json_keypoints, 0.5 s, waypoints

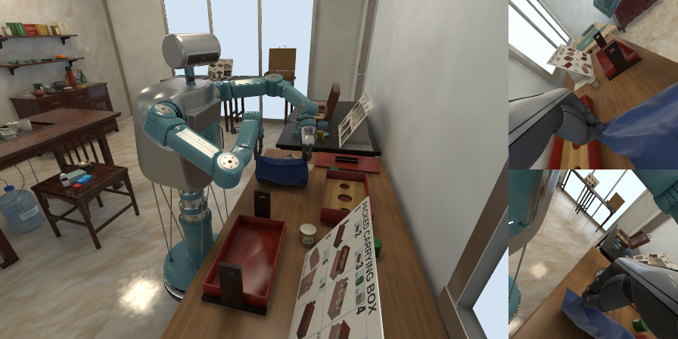R 336 60 165, 0 0 -100, 0 100 0, 0, tips 14 40 125, 23 45 124, 4 48 126. L 555 61 164, -1 1 -100, -26 97 1, 0, tips 12 -39 124, 22 -44 123, 4 -48 125. Base. Camera 627 -995 664, -25 85 -47, 96 27 -3
{"right": {"points": [336.0, 59.4, 284.8, 335.5, 49.7, 164.8, 335.6, 69.7, 164.9], "thumb": [14.1, 39.7, 125.1], "index": [23.2, 45.5, 124.1], "middle": [3.8, 48.0, 125.8]}, "left": {"points": [556.1, 60.4, 283.8, 552.5, 70.7, 163.8, 557.7, 51.3, 163.7], "thumb": [12.1, -39.2, 124.3], "index": [22.1, -44.4, 123.5], "middle": [3.6, -48.1, 124.7]}, "base": [0.0, 0.0, 0.000]}

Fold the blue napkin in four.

{"right": {"points": [335.1, -13.3, 204.8, 334.9, -23.1, 84.8, 334.8, -3.1, 84.9], "thumb": [17.2, 63.0, 115.5], "index": [19.1, 33.9, 117.8], "middle": [4.8, 40.1, 121.3]}, "left": {"points": [554.3, -11.6, 213.8, 551.6, -1.7, 93.7, 557.2, -21.9, 93.8], "thumb": [16.9, -61.6, 115.5], "index": [19.2, -35.0, 118.5], "middle": [4.8, -41.7, 121.6]}, "base": [-0.5, 0.1, 0.000]}
